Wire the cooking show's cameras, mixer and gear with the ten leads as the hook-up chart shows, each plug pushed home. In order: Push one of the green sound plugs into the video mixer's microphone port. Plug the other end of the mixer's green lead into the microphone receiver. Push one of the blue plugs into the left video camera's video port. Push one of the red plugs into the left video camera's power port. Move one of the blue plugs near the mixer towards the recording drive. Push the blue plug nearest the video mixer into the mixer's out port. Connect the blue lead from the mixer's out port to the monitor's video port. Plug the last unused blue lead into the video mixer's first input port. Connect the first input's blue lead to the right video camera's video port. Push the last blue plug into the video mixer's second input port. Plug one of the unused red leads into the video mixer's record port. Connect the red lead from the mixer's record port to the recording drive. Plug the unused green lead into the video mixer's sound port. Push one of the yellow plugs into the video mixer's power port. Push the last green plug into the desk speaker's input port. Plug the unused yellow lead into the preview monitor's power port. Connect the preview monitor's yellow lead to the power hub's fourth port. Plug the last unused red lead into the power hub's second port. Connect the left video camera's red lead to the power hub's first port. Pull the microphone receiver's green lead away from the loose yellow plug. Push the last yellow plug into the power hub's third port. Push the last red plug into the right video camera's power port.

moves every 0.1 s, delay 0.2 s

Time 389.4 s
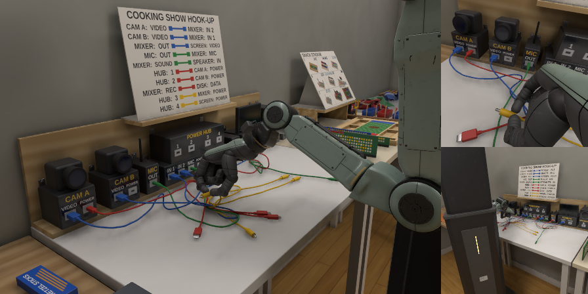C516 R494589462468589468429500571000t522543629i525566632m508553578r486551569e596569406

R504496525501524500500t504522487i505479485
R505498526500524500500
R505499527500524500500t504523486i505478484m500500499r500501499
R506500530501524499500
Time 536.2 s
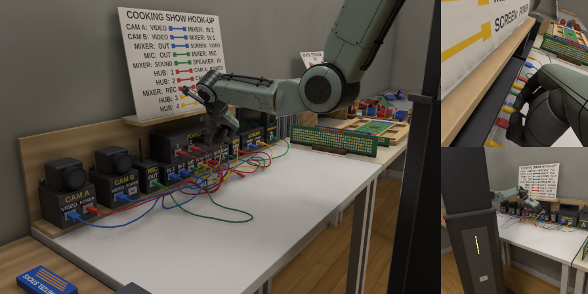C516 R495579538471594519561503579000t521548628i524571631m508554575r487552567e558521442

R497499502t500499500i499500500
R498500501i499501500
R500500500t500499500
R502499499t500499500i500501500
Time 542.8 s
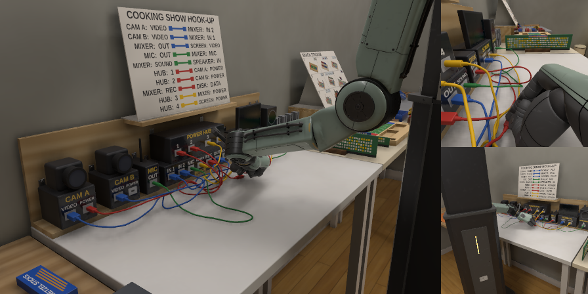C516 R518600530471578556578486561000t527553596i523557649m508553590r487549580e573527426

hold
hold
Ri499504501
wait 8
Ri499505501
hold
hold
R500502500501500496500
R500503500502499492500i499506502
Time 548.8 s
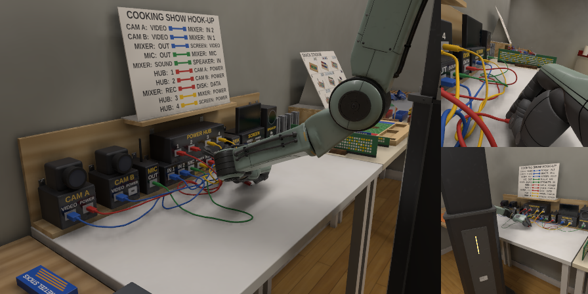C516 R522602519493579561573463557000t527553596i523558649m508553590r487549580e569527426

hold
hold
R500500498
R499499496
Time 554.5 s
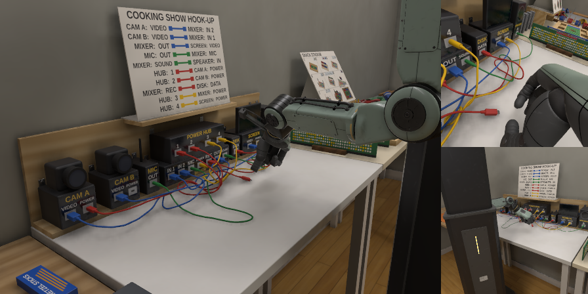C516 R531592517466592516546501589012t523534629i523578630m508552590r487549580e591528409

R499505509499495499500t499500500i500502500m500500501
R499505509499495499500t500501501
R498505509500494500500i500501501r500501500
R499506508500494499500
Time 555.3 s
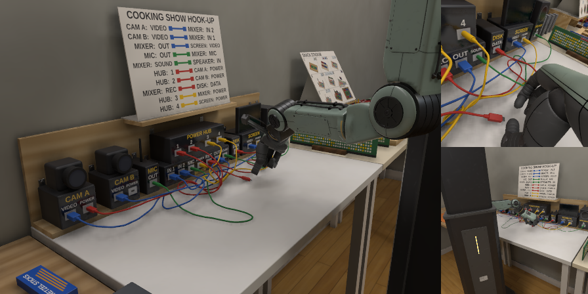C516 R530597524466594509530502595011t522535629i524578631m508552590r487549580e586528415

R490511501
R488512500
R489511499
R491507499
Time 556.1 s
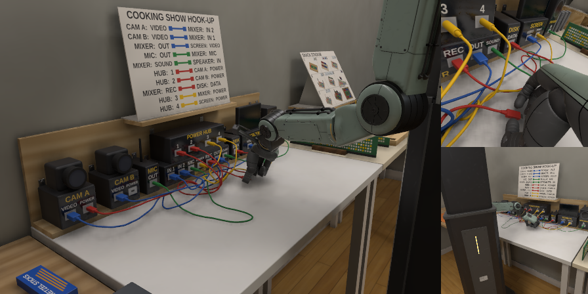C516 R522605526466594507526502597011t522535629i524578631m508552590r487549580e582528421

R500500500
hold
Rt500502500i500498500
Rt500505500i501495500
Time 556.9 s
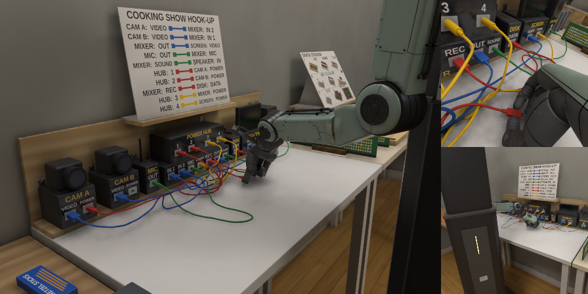C516 R522605526466594507526502597004t522540629i524574631m508552590r487549580e582528422

Rt500502500i500499500
Rt501508496i502491496m500500498r500500498
Rt502517490i503483490m500499496r500500496
Rt503524486i505476485
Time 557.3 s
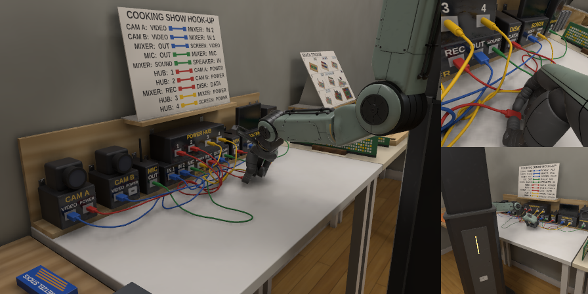C516 R522605526466594507526502597002t522540629i524570631m508552590r487549580e582528422

Ri503477485m500500496r500500496
Rm500500496r500500497
Rt503524486i504476484m500500496r500500497
Rt504524486m500500496r500500497
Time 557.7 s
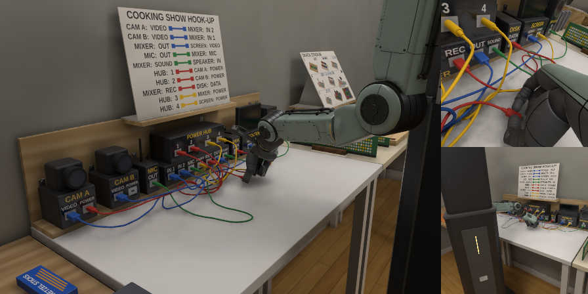C516 R522605526466594507526502597000t522542629i525569631m508552585r487549575e582528421

Rm500500496r500501497
hold
Rt504525485m500500497r500501497
R500499500
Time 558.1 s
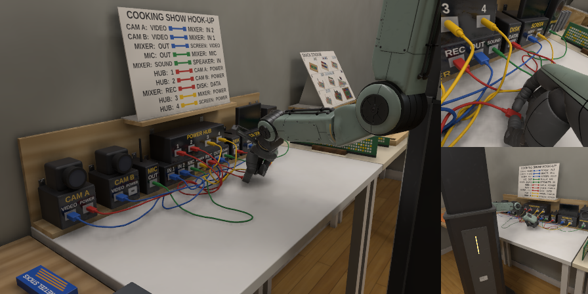C516 R522605526466594507526502597000t521542629i525568632m508552580r487549571e582528421

R501498500m500501498r500501497
R504495500
R506493500i505475483m500502498r500502499
R506494501
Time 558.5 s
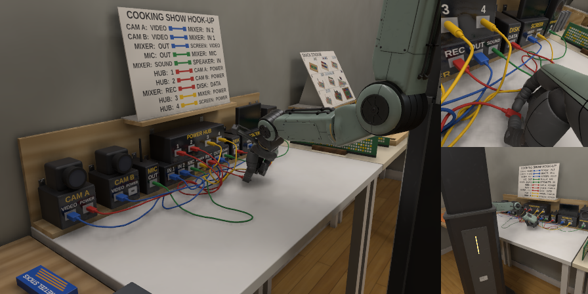C516 R522604526466594507526502597000t521542629i525569632m508552577r487551568e582528421

R505496501
R503498501
hold
hold
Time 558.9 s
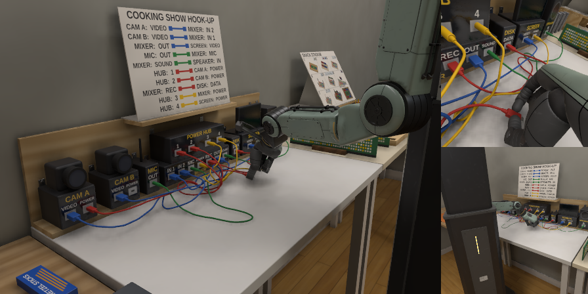C516 R525602526466594507526502597000t521542629i524568632m508554576r487552568e583528420

hold
R503499500500499499500
R507498500501499498500
R512497499501498496500
R516497499500497495500
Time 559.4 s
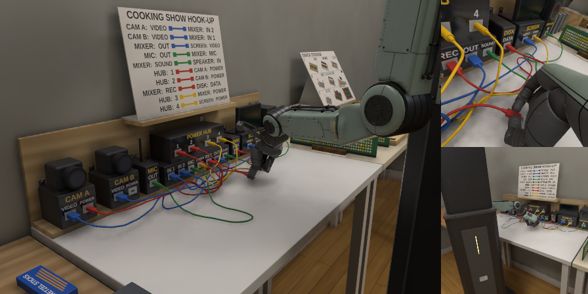C516 R526602526467594507525502597000t521542629i524568632m508554576r487552568e583528420

R518497499500497496500
R519497499500498496500
R519498500500498496500
R519499500499497496500
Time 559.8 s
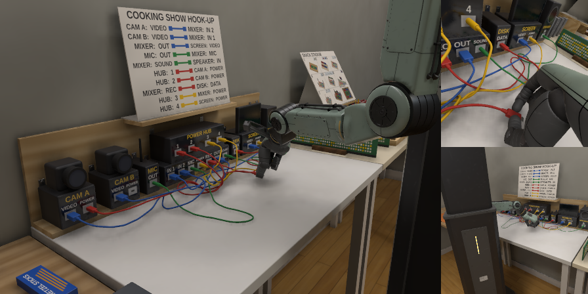C516 R533601525473596506521500598000t521542629i524568632m508554576r487552568e585528417

R520499500499498496500
R520499500500498496500
R520500499500498496500
R519499500499498496500
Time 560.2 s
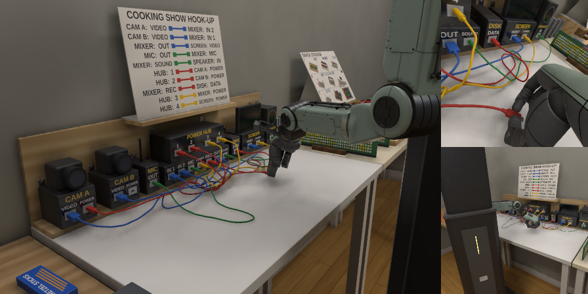C516 R542600525478597504518500598000t521542629i524568632m508554576r487552568e586528415

R515499500499498497500
R510500500500499498500
R506500500
hold
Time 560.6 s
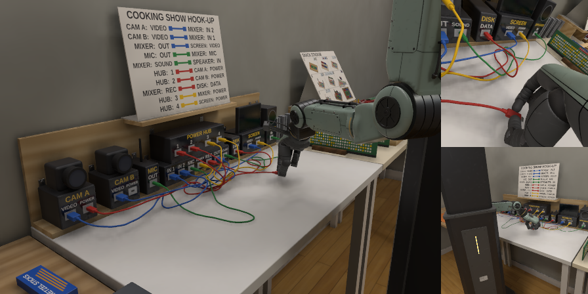C516 R550600525483598503514500599000t521542629i524568632m508554576r487552568e587528413

hold
hold
R506500500
R512500501499501499500
R518500501499502498500
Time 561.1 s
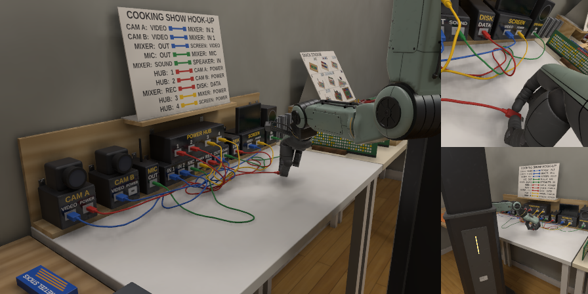C516 R551600525483599503515499599000t521542629i524568632m508554576r487552568e587528412

R522499501500502497500
R522500497500503497500
R518500493499506497500
R510501482499511497500
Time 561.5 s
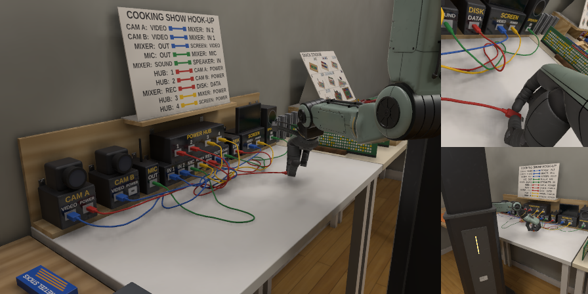C516 R558600525486599503517500599000t521542629i524568632m508554576r487552568e587528411

R501501471500515497500
R497500466500517497500
R496499465500518498500
R493501465499520498500
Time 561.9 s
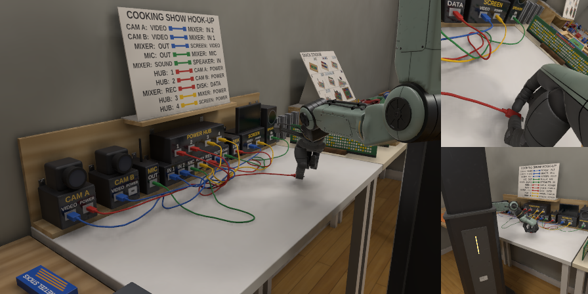C516 R563600517490599504532500595000t521542629i524568632m508554576r487552568e589528405

R489502467499520498500
R484501470499520498500
R480502471499521499500
R477502471499522500500
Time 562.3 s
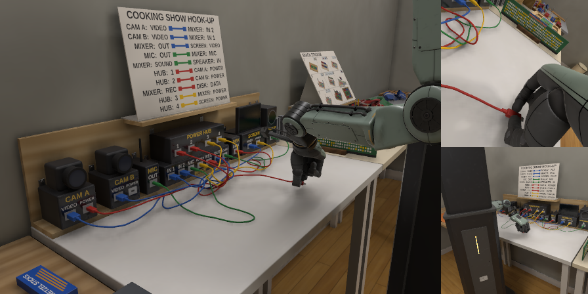C516 R560600502495600507558498581000t521542629i524568632m508554576r487552568e596527401

R476503471499522500500
R475503474499520499500
R473503478498519499500
R472504481498518500500
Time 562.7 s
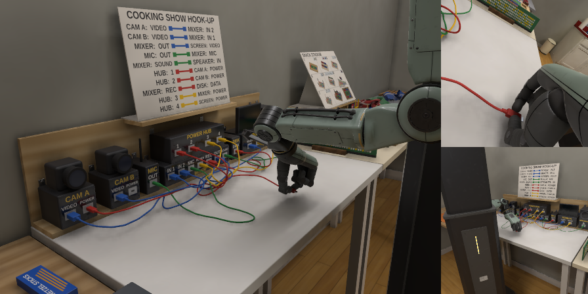C516 R551601489498600509582496557000t521542629i524568632m508554576r487552568e594528409

R471504483498516500500
R476505486498513499500
R483507490498510499500
R490507494498506500500
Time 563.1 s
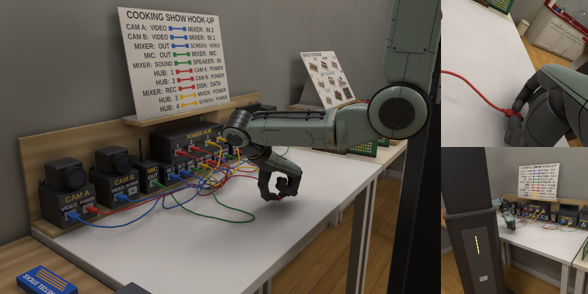C516 R539602481502600510594495533000t521542629i524568632m508554576r487552568e583528418

R496506498499502501500
R499504500
hold
hold
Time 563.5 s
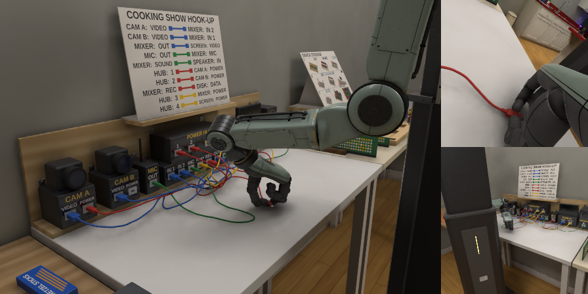C516 R535605478504600509597494523000t521542629i524568632m508554576r487552568e576528421

Rt504523487i505477485
Rt502511495i502489494
Rt500499500i500499500
Ri500501500
Rt500499500
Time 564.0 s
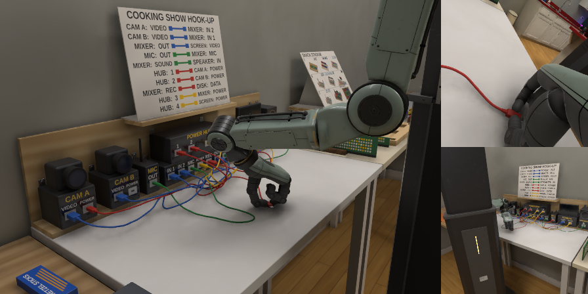C516 R534605478503600508597495524000t521542629i524568632m508554576r487552568e576528421

Rt500499500i500501500
Rt500498499i500502499
Rt500494500i500507499m500499502r500499502
Rt500493499i499509498m500499507r500498506
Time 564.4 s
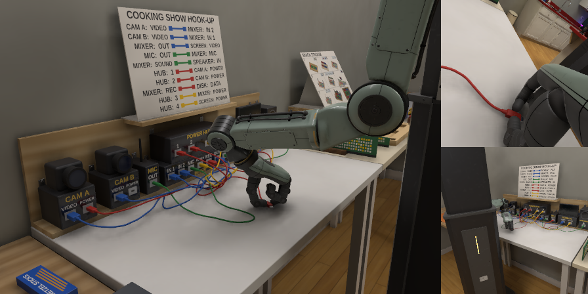C516 R535605478503600508597495524003t521540630i524570633m508554576r487552568e576528421

Rt501496500i499505499r500499506
Rt501500500m500500507r500499507
Rt501502500i500499500m500500507r500499506
Rm500499506r500498505
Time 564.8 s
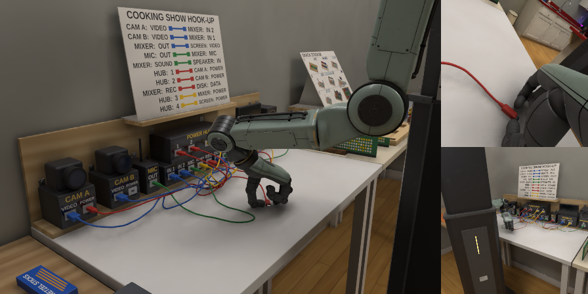C516 R535605478503600508597495524013t521534629i523578631m508553581r487550573e576528421

Rm500500503
Rm500500502
Rr500500501
hold
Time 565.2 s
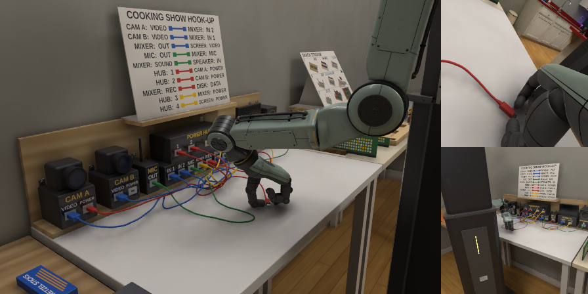C516 R535605478503600508597495524010t522536629i523577631m508552588r487549579e576528421

R500496500500499500500
R500492500
R499488501500494501500
R499485502501488503500
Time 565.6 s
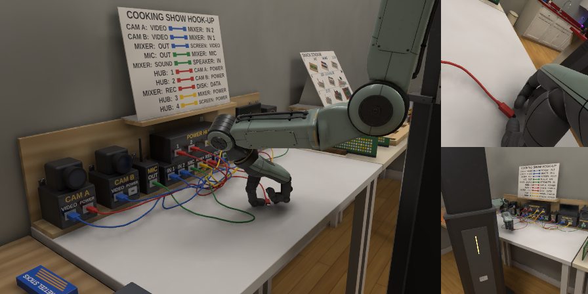C516 R534604478503600508597495524010t522536629i523577631m508552589r487549580e576528421

R499486503501486503500
R498490503501487502500
R498494502501491502500
hold
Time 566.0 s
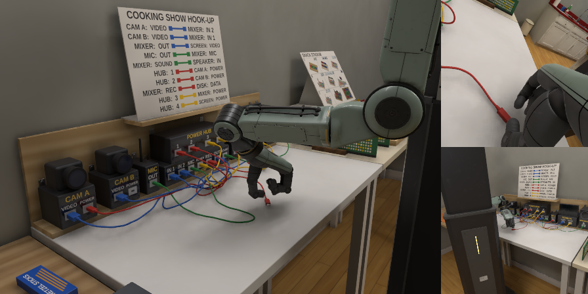C516 R534598479498600509591498540010t522536629i523577631m508552589r487549580e582528418

R500500500
hold
hold
hold
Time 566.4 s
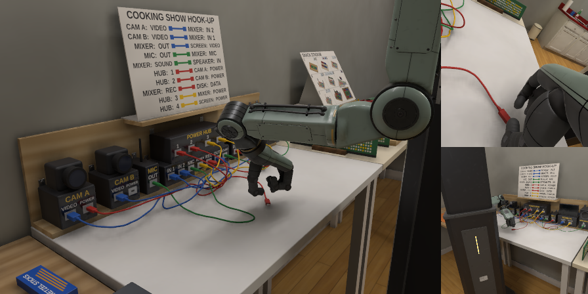C516 R533597479496599510589499545010t522536629i523577631m508552589r487549580e585528416

R499497504499492499500
R498495508499482499500
R498492512499473499500
R497490515498467499500
R497490515499465500500
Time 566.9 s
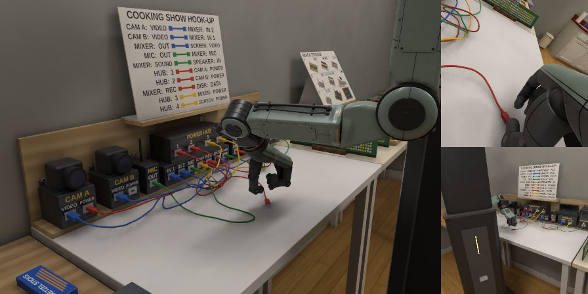C516 R533596482496600507579499561010t522536629i523577631m508552589r487549580e587528415

R498492513500466501500
R498494510501468501500
R499497507501471502500
R500499504501474504500
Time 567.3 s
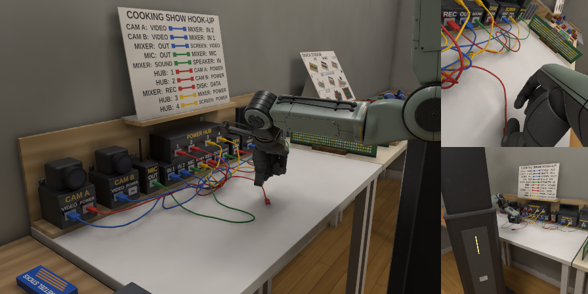C516 R531592488494600502538500593010t522536629i523577631m508552589r487549580e596528409

R500499502501475504500
R501499501500478504500
R501500502500481504500
R500500502500482503500
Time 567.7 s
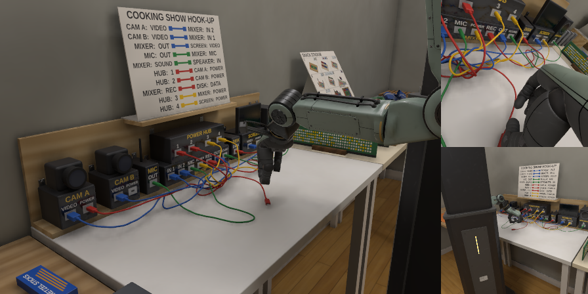C516 R531592489490600499498501600010t522536629i523577631m508552589r487549580e602526400

R500500502500482503500
R500500502499482503500
R500500501499482503500
R500500501499482502500
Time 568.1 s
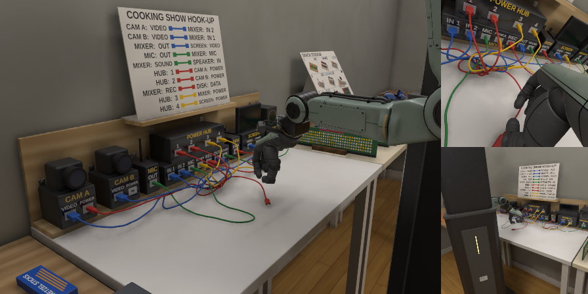C516 R531592490487599494470501595010t522536629i523577631m508552589r487549580e600525395

R501501501498482502500
R500501502498481502500
R500502501498479502500
R501504500497477502500
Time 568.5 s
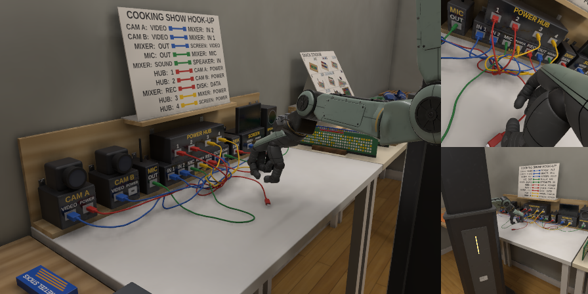C516 R531592490486598488444502583010t522536629i523577631m508552589r487549580e595526395

R502504500497476503500
R502505499496471503500
R501507498494465502500
R501508498493462501500
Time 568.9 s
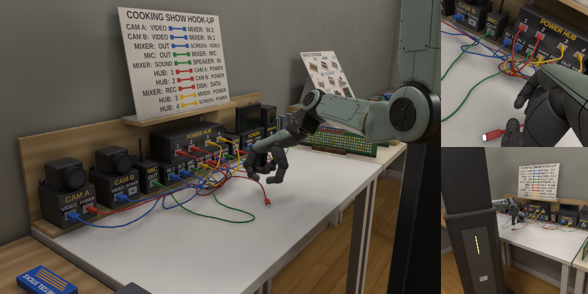C516 R531593489488597480418501557010t522536629i523577631m508552589r487549580e589528404

R502508498493460500500
R502506498494464499500
R501504498495473499500
R501503498496483499500
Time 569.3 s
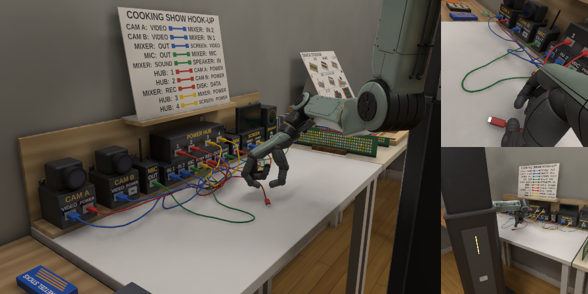C516 R533597488501595468400502503010t522536629i523577631m508552589r487549580e583528425

hold
hold
R500500499500500499500
hold
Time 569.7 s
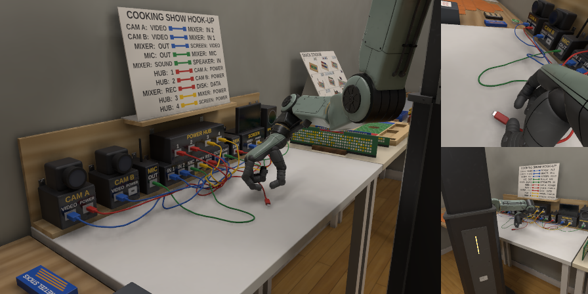C516 R533598487509593465402502482010t522536629i523577631m508552589r487549580e580526437

hold
R501505498
R501511496
R501515495
